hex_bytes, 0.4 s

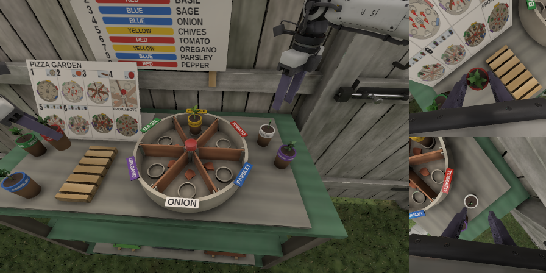R 261 321 468, 0 100 0, 80 0 59, 56. L -499 382 388, 18 94 29, 83 1 -55, 53. Base. Head -5 46. Camera 525, 0 72 69, 100 0 0

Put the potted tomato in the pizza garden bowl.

8008008008008008008F6B03BC3823800800800AAE800800800800800
